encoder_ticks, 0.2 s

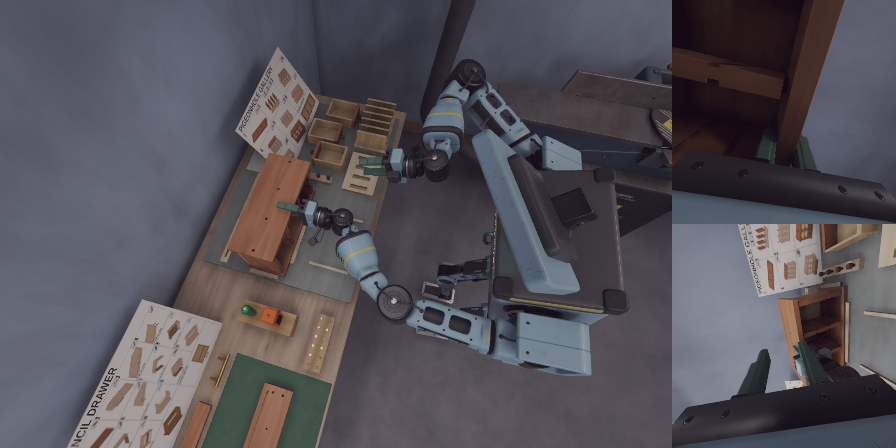R joints 130 43 -97 132 35 -86 3, 531 -156 339, 94 -1 -34, -34 0 -94, 40. L joints 97 -1 -90 52 -16 -51 10, 780 -22 221, 100 -5 0, 0 0 100, 18. Torso joints 462. Base. Camera 472 375 1182, 11 -36 -92, -97 -23 -3
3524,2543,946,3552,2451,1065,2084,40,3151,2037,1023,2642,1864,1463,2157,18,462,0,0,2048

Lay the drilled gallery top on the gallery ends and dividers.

3523,2543,945,3552,2451,1065,2084,40,3145,2037,1021,2640,1849,1461,2167,0,462,0,0,2048
